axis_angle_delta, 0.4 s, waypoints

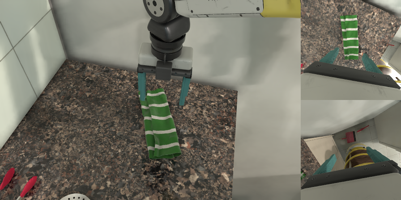R 508 70 1123, 0 0 -100, 0 -100 0, 110. L 378 599 1056, 0 1 -100, 24 -97 -1, 86. Camera -31 473 1537, 61 24 -76, 37 -93 1

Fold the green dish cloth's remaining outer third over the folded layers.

done
